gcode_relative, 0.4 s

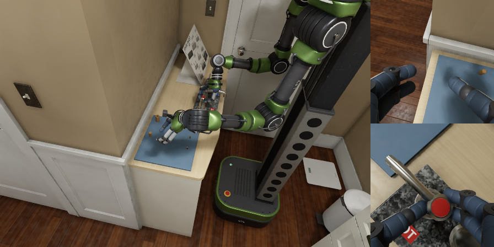R 438 -39 115, 41 24 -88, 76 -63 18, 18, tips 0 -13 141, 12 22 146, -12 22 146. L 555 408 247, 63 13 -76, 20 -98 0, 40, tips 0 29 145, 12 -28 147, -12 -28 146. Base. Camera 333 1028 988, 13 -69 -71, -97 -24 5

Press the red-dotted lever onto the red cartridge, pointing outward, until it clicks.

T1 G91 G1 X1.3 Y0.3 Z10.8 A0.0 B0.0 C0.0 S2.9
T2 G91 G1 X1.7 Y0.0 Z-0.9
